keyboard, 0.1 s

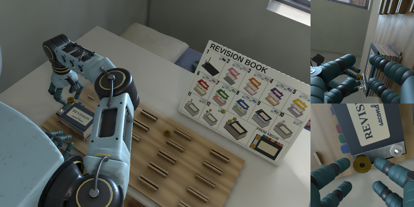R -240 807 684, 0 100 -1, -76 -1 -66, 30, tips 19 -23 131, 19 23 131, -19 22 131, -19 -23 131. L -212 792 491, 53 10 85, 10 98 -18, 17, tips 19 17 131, 19 -16 131, -19 -16 131, -19 16 131. Base. Camera 897, 7 77 64, 100 -9 0

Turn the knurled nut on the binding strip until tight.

R> a2 s2 q7
